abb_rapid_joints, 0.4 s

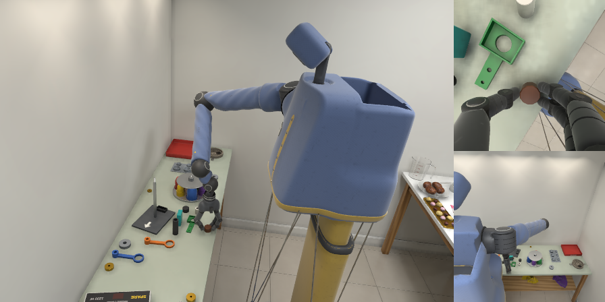R joints 71 40 -123 122 -58 -35 -32, 428 -189 807, 0 0 -100, -95 -33 0, 32, tips 0 -29 177, 15 25 179, -15 27 178. Torso joints 922. Base. Camera 406 1218 1979, -3 -89 -46, -100 -1 8
MoveAbsJ [71.1,39.5,-122.5,122.2,-57.6,-35.2,-32.4], vmax, fine, tool0;
g_MoveTo 31.8;
Set_thumb [0.0,-28.7,176.7];
Set_index [15.2,24.6,178.8];
Set_middle [-15.2,26.7,178.0];
Set_torso [921.8];
Set_base [0.0,0.0,0.0];

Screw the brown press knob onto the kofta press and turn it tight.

g_MoveTo 13.2;
Set_thumb [0.0,-3.4,165.9];
Set_index [15.2,5.2,171.0];
Set_middle [-15.2,7.5,171.8];
